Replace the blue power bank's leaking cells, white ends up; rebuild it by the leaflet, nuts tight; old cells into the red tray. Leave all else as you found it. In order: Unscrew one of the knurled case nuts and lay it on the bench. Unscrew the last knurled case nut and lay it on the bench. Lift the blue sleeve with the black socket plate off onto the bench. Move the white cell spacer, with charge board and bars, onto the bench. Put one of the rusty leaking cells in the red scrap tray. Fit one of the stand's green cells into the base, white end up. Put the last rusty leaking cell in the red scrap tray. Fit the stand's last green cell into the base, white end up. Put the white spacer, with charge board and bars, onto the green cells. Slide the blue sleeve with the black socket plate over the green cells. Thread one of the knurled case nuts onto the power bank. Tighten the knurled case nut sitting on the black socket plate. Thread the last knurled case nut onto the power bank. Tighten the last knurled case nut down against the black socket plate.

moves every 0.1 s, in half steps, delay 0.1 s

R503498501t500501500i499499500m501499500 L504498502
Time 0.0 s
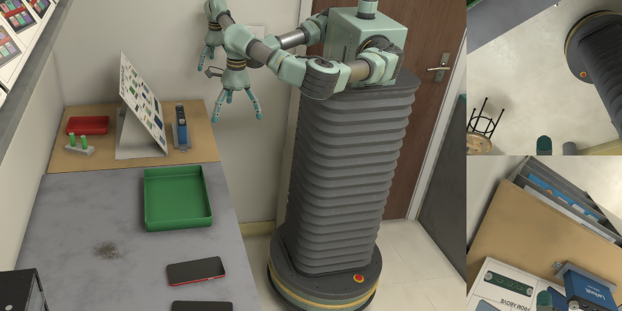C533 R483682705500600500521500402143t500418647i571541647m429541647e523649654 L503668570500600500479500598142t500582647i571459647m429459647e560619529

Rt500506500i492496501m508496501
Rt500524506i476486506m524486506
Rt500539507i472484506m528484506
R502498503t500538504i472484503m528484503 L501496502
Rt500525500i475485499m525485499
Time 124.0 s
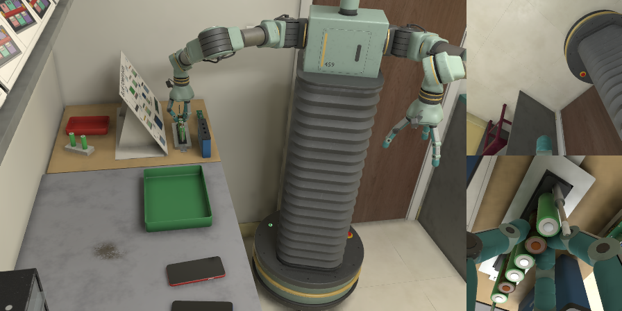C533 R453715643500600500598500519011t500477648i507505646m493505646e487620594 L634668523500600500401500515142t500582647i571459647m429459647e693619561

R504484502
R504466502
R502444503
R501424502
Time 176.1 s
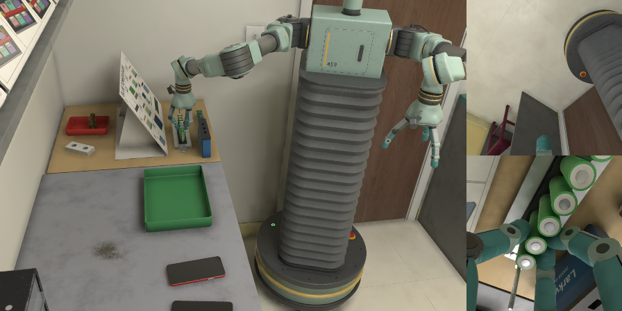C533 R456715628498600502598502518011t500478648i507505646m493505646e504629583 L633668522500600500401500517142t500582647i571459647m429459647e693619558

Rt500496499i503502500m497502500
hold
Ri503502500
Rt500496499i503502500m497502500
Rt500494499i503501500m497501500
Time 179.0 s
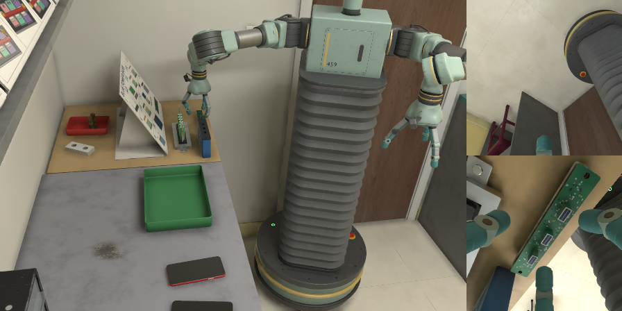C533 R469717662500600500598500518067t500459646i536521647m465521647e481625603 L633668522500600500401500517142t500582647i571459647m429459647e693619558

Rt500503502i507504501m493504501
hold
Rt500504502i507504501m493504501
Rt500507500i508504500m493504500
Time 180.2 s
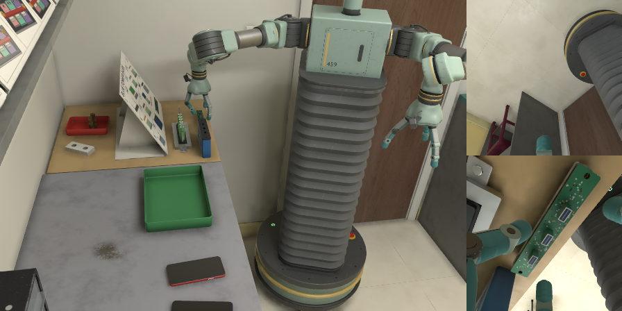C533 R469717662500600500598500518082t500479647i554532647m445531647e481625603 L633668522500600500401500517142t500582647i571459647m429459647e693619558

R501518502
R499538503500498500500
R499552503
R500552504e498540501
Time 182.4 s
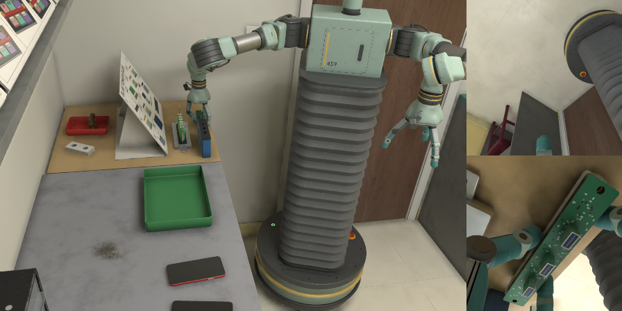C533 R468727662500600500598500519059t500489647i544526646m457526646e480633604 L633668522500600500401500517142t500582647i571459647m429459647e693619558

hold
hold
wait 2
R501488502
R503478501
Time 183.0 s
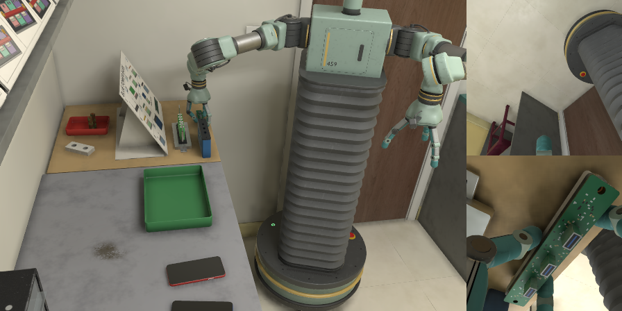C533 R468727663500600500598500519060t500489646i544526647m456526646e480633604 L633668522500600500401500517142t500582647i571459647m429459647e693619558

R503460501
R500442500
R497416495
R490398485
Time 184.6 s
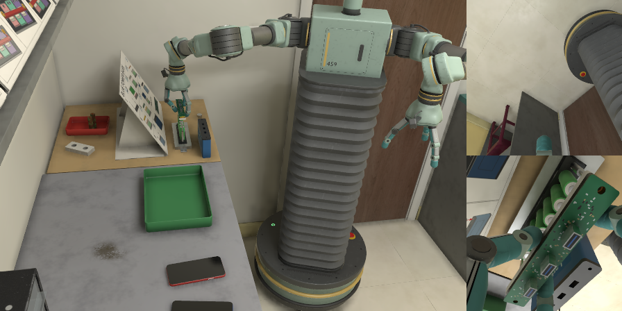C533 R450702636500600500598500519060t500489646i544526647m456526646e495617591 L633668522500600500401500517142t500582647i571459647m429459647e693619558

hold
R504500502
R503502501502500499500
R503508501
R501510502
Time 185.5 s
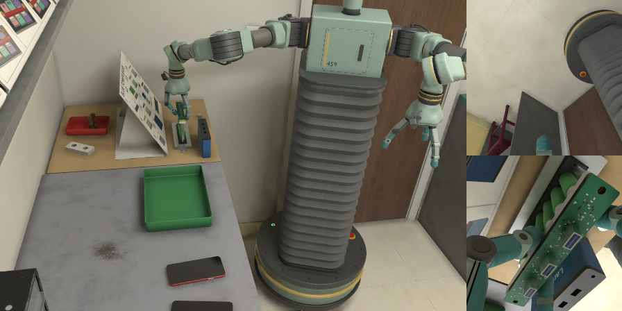C533 R450705636500600502598499519060t500489646i544526647m456526646e495620590 L633668522500600500401500517142t500582647i571459647m429459647e693619558

R503506501
hold
hold
R502494503
R502490503
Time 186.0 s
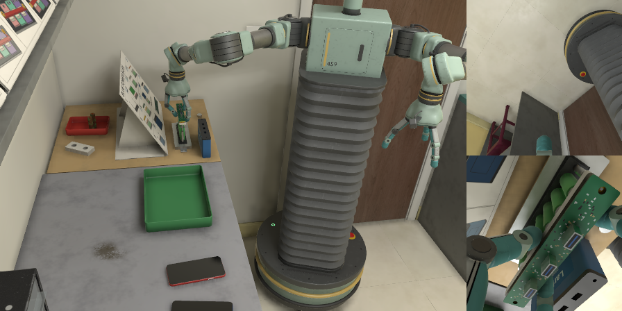C533 R450707636500600501598500519060t500490646i544526647m456526646e495621590 L633668522500600500401500517142t500582647i571459647m429459647e693619558

hold
R501492502
hold
hold
hold
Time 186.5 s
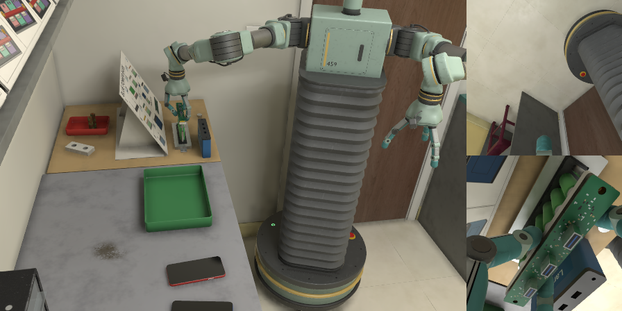C533 R450706636500600502598499519060t500490646i544526647m456526646e495621590 L633668522500600500401500517142t500582647i571459647m429459647e693619558

R504498502499500498500
R504500502
R504504502
R501504502499500498500
hold
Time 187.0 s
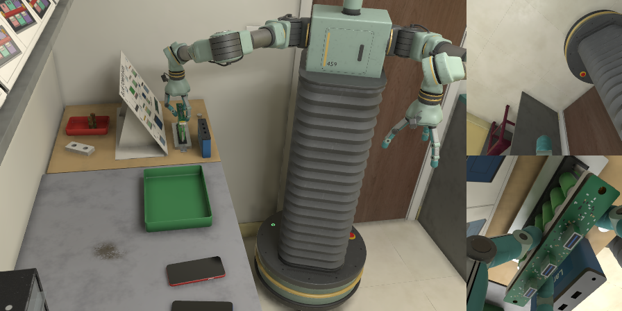C533 R450706636501600501598499519060t500489646i544526647m456526646e495621590 L633668522500600500401500517142t500582647i571459647m429459647e693619558

R502500503
hold
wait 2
R503492501
R503488501
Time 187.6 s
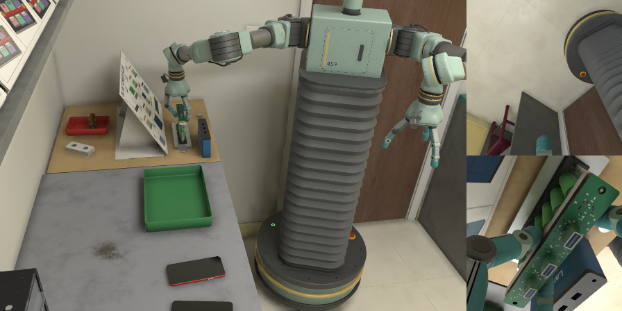C533 R450707636502600501598498519060t500490646i544526647m456526646e495621590 L633668522500600500401500517142t500582647i571459647m429459647e693619558

hold
hold
hold
hold
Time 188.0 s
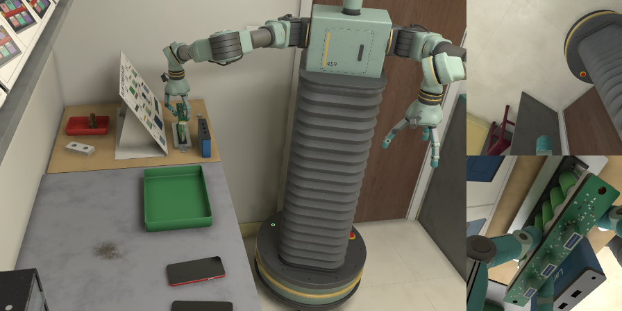C533 R450706636502600501598498519060t500489646i544526647m456526646e495621590 L633668522500600500401500517142t500582647i571459647m429459647e693619558

hold
R502498503
R502500503
R502502503
R502504503
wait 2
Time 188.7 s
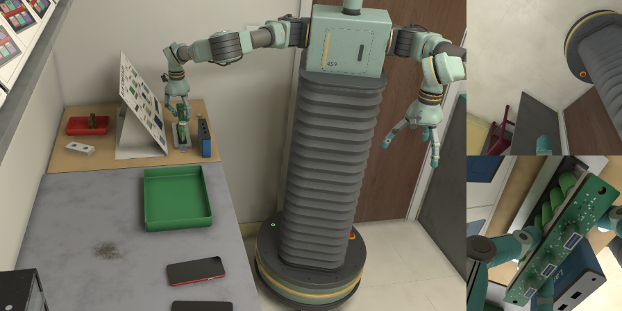C533 R450707636502600501598498519059t500489646i544526647m456526646e495621590 L633668522500600500401500517142t500582647i571459647m429459647e693619558

hold
R503494501
R503490501
R503488501501500502500
hold
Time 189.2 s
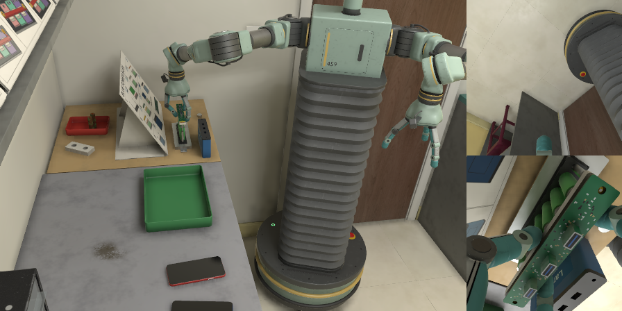C533 R450707636502600501598498519059t500489646i544526647m456526646e495621590 L633668522500600500401500517142t500582647i571459647m429459647e693619558

hold
R502496503
hold
hold
R502498503
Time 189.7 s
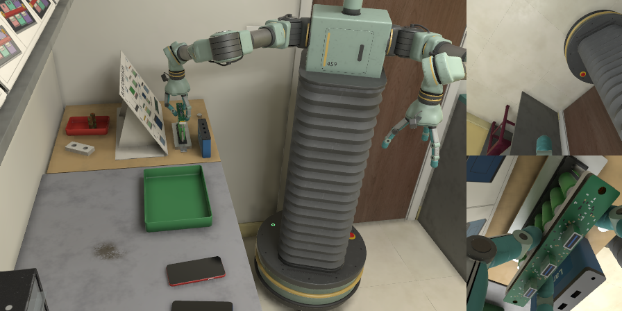C533 R450706636501600501598499519059t500489646i544526647m456526646e495621590 L633668522500600500401500517142t500582647i571459647m429459647e693619558

R502500503
R502504503
R501504502
R501504502
hold
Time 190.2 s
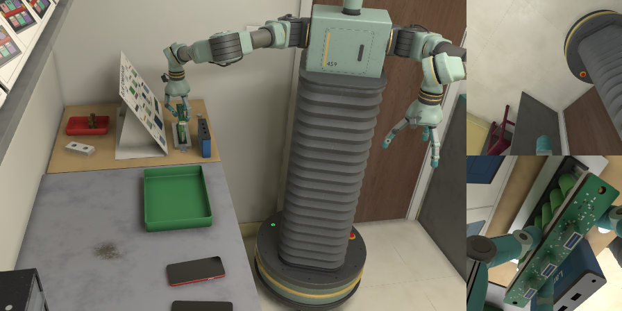C533 R450707637501600501598499519059t500490646i544526647m456526646e495621590 L633668522500600500401500517142t500582647i571459647m429459647e693619558

hold
hold
R502492503
R502488503
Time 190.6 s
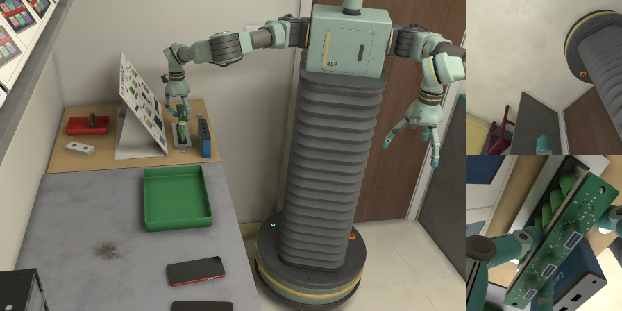C533 R450707637501600501598499519059t500490646i544526647m456526646e495622590 L633668522500600500401500517142t500582647i571459647m429459647e693619558

hold
hold
hold
hold
R503496501
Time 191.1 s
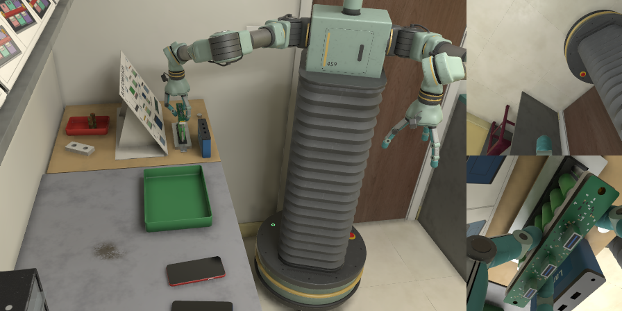C533 R450706637501600501598499519059t500489646i544526647m456526646e495621590 L633668522500600500401500517142t500582647i571459647m429459647e693619558

R503498498
R503500498499502503500
R503502498e505500497
R503502501e503500498
hold
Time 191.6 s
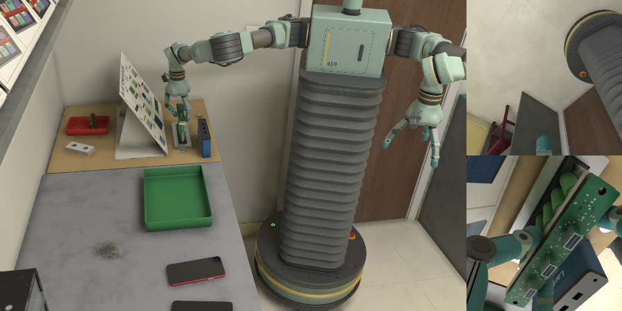C533 R450707636500600501598500518059t500490646i544526647m457526646e495621590 L633668522500600500401500517142t500582647i571459647m429459647e693619558

hold
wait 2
R501494502
R501490502
hold
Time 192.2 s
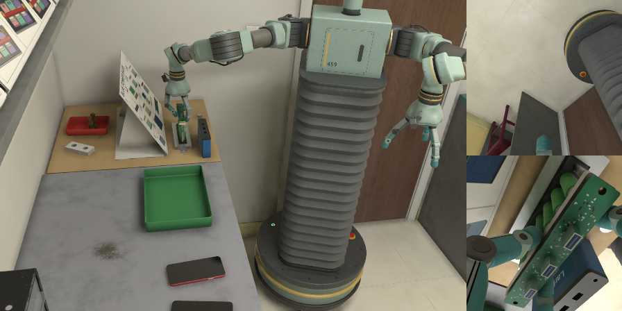C533 R450707636500600501598500518059t500490646i544526647m457526646e495620590 L633668522500600500401500517142t500582647i571459647m429459647e693619558

hold
R504494502
hold
hold
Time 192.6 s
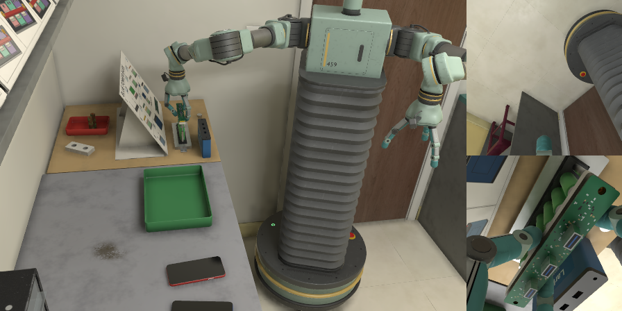C533 R450706636500600501598500518059t500489646i544526647m457526646e495620590 L633668522500600500401500517142t500582647i571459647m429459647e693619558

hold
R502498503500498500500
R500500504
R500504504
R502506503
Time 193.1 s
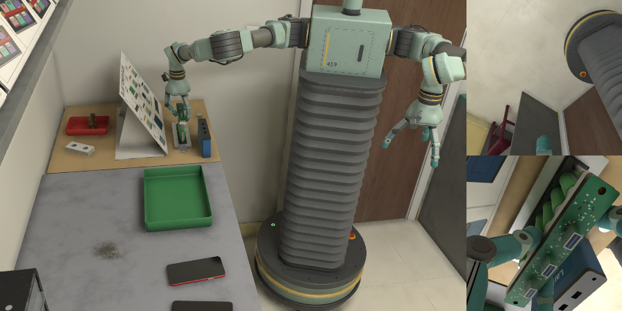C533 R450706636500600501598500519059t500490646i544526647m457526646e495620590 L633668522500600500401500517142t500582647i571459647m429459647e693619558

hold
hold
hold
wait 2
R501500502
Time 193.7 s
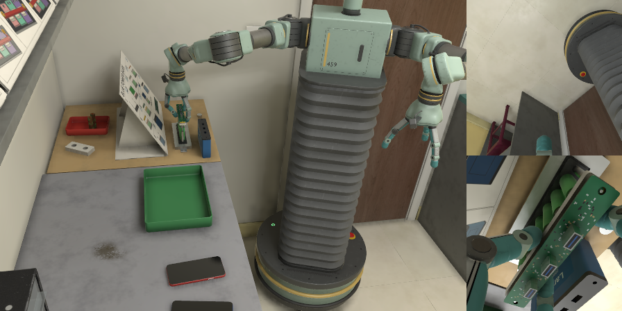C533 R450707637500600501598500519059t500489646i544526647m457526646e495621590 L633668522500600500401500517142t500582647i571459647m429459647e693619558

R501504502502500499500
R501508502
R501512502
R503516501
R503516501
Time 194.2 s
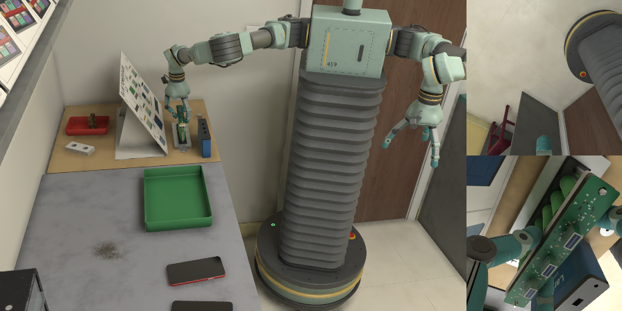C533 R450709636501600502598499519059t500490646i544526647m457526646e495622590 L633668522500600500401500517142t500582647i571459647m429459647e693619558

R501514502
R501510502
R502506503
hold
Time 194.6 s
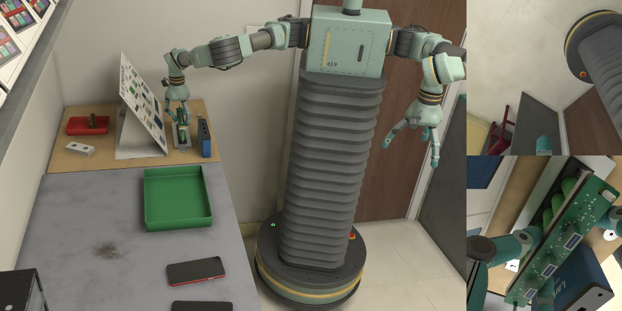C533 R450712636501600502598499519059t500490646i544526647m457526646e495625590 L633668522500600500401500517142t500582647i571459647m429459647e693619558

hold
hold
R503502501
R503506501
R503510501498502501500
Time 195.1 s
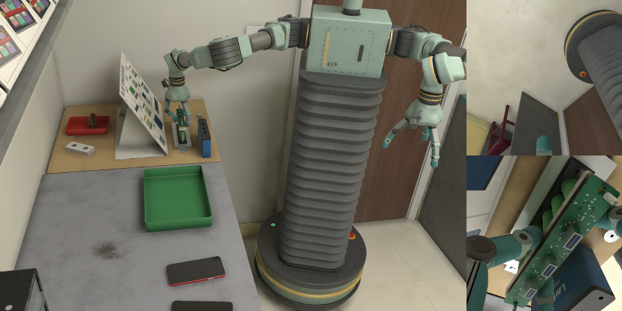C533 R450713636501600502598499519059t500490646i544526647m457526646e495625590 L633668522500600500401500517142t500582647i571459647m429459647e693619558

R502508503
R502504503
hold
hold
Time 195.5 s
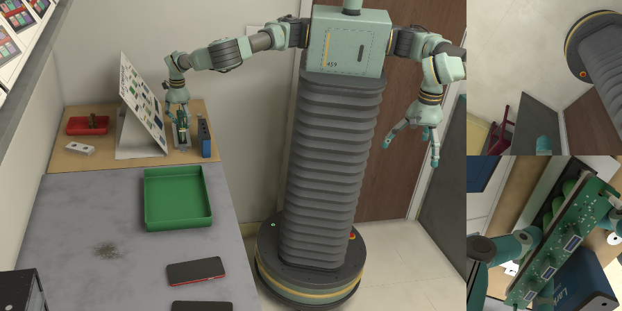C533 R450714636500600501598499518059t500490646i544526647m457526646e494627590 L633668522500600500401500517142t500582647i571459647m429459647e693619558

hold
Rt500493499i511506500m489506500
Rt500493498i513508499m487508499
Rt500493498i513508498m487508498
Rt500491499i507504499m493504499
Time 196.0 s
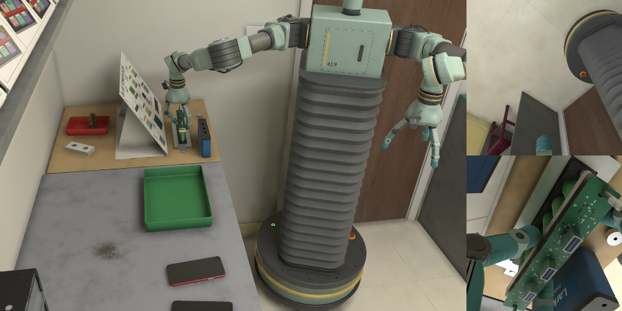C533 R450715636500600501598500518073t500485645i551530647m450530647e494627590 L633668522500600500401500517142t500582647i571459647m429459647e693619558

Rt500490501i500499500m500499500
Rt500492502i497498501m502497501
Rt500496502i496497501m503497501
hold
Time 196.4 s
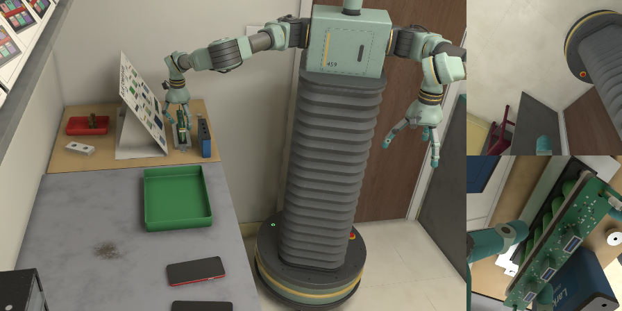C533 R450715636500600501598500518087t500475645i556533646m445533646e494627590 L633668522500600500401500517142t500582647i571459647m429459647e693619558

hold
hold
R503472501
R503444501
R510416496
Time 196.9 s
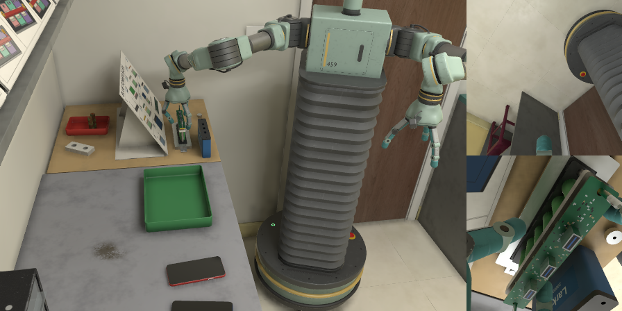C533 R450713636500600502598499518084t500474646i553531647m446531646e494627590 L633668522500600500401500517142t500582647i571459647m429459647e693619558

R523408488
R552430467
R583462445
R603494430
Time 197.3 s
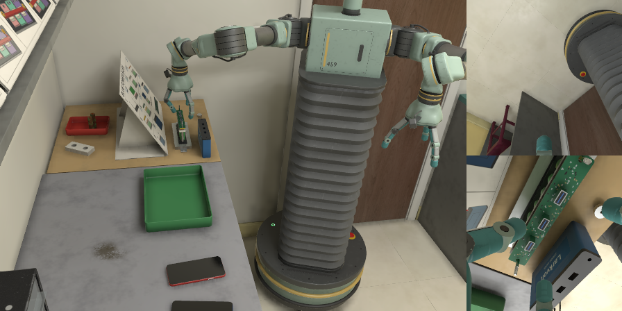C533 R455700633500600501598500518084t500474646i553531647m446531646e499616588 L633668522500600500401500517142t500582647i571459647m429459647e693619558

R608512424497498499500
R596518435
R579516450
R550510471
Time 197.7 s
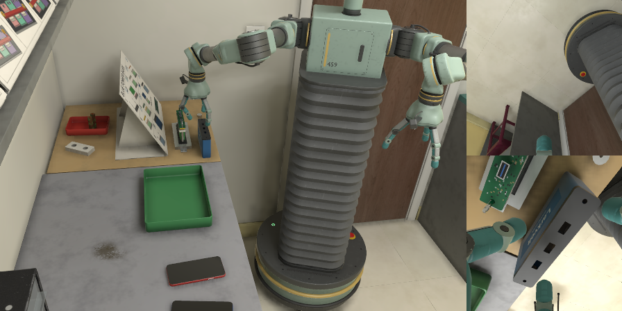C533 R471702621500600501598500519084t500474646i553531647m446531646e516616578 L633668522500600500401500517142t500582647i571459647m429459647e693619558

hold
hold
hold
hold
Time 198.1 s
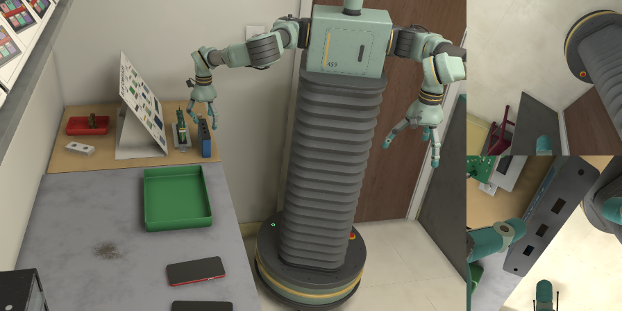C533 R476703618500600500598500519084t500474646i553531647m446531646e523617575 L633668522500600500401500517142t500582647i571459647m429459647e693619558

hold
hold
R499514503
R498530501
R498546501
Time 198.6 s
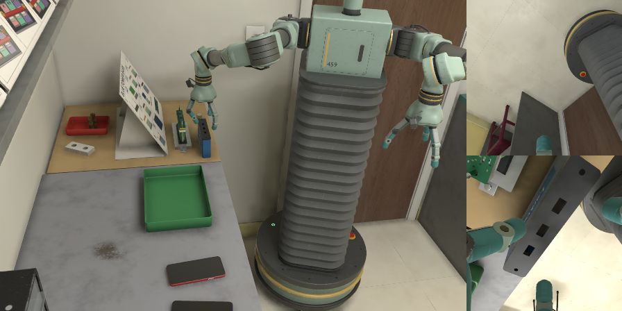C533 R476703618500600500598500519084t500474646i553531647m446531646e523617575 L633668522500600500401500517142t500582647i571459647m429459647e693619558

R498550501e496546498
R499548503e500540496
R499542503
R502528503
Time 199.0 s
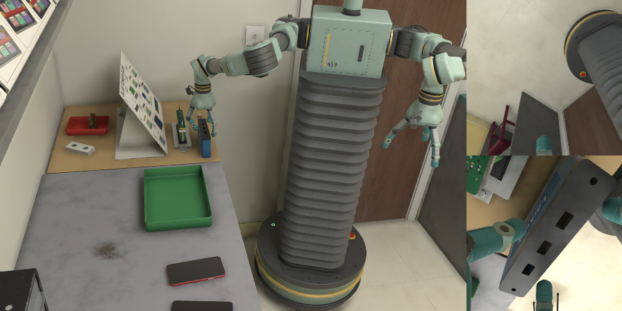C533 R475712618500600500598500519084t500474646i553531647m446531646e522624575 L633668522500600500401500517142t500582647i571459647m429459647e693619558

hold
hold
hold
R501498502
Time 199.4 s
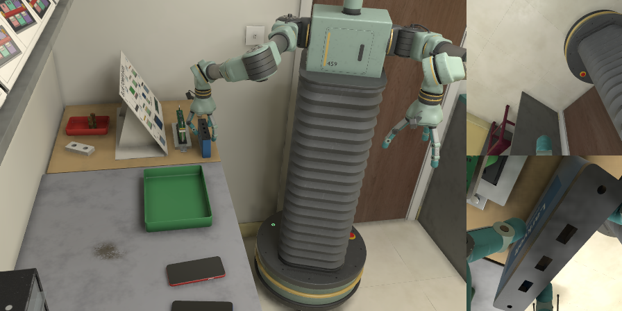C533 R475715618500600500598500519084t500474646i553531647m446531646e521628575 L633668522500600500401500517142t500582647i571459647m429459647e693619558

hold
Rt500502501i495497501m505497501
hold
Rt500502501
Rt500503500i495497500m505497500
Rt500504500i495497500m505497500
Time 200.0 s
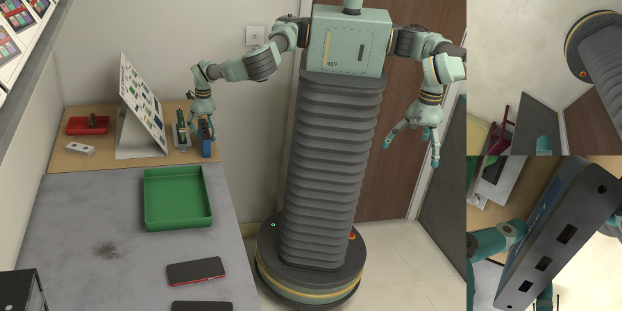C533 R475715618500600500598500519077t500475647i549528648m451529647e521628575 L633668522500600500401500517142t500582647i571459647m429459647e693619558

Rt500504500i495497500m505497500
Rt500504499i495497500m505497500
Rt500504499i496497500m505497500
Rt500506499i495497500m505497500
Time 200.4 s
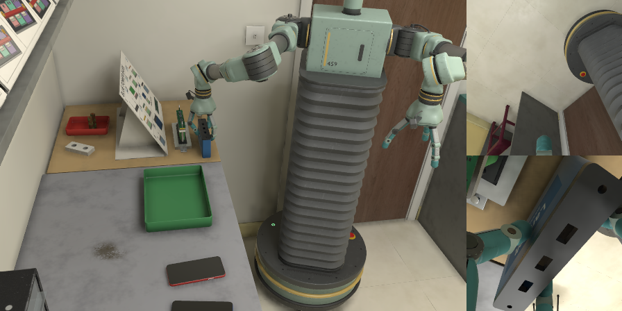C533 R475715618500600500598500519066t500479647i544526648m456525647e521628575 L633668522500600500401500517142t500582647i571459647m429459647e693619558

Rt500506499i495497500m505497500
Rt500506498i496496500m504496500
Rt500507497
Rt500508497i497495500m503494500
Rt500508497i498494500
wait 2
R499496503
R499490503
R499482503
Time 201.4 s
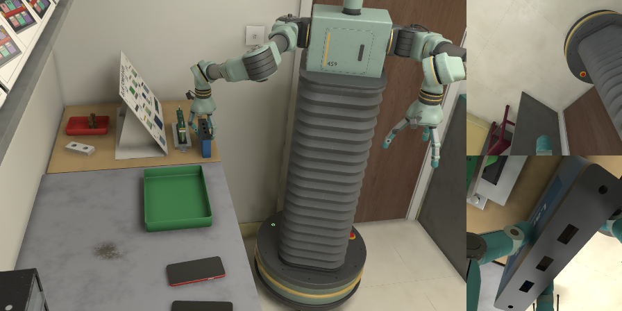C533 R475715618500600500598500519062t500481647i542525648m459525648e521628575 L633668522500600500401500517142t500582647i571459647m429459647e693619558

R501466502
R502448503
R497420507
R490400511
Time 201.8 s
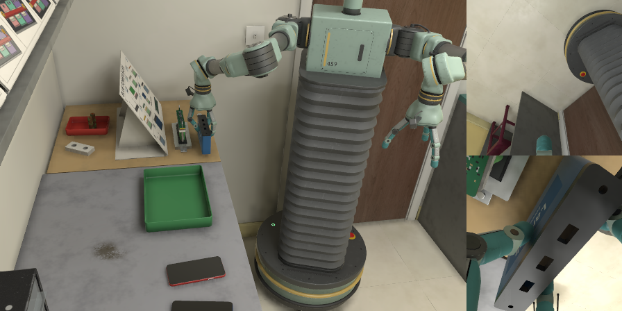C533 R475710618500600500598500519062t500481647i542525648m459525648e522624575 L633668522500600500401500517142t500582647i571459647m429459647e693619558

R473390524
R454394539
R432410557
R415428568
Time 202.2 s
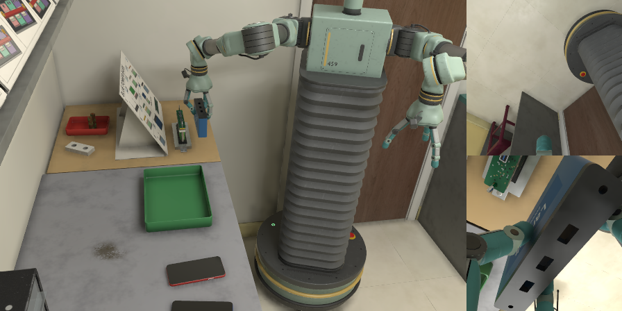C533 R470693622500600500598500519062t500481647i542525648m459525648e519610578 L633668522500600500401500517142t500582647i571459647m429459647e693619558

R408444575
R408458572
R429488557
R457516537
